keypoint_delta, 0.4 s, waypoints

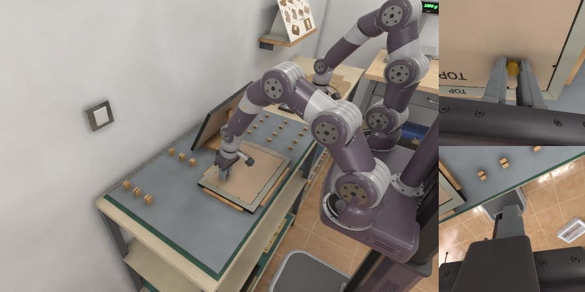R 403 579 951, 0 100 0, 78 0 63, 0. L 24 718 728, -10 99 8, -67 -1 -74, 18. Base. Camera 758, 0 62 79, 100 0 0

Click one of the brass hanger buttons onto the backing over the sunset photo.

R500500500 L499500500494500492508500507 B500500500
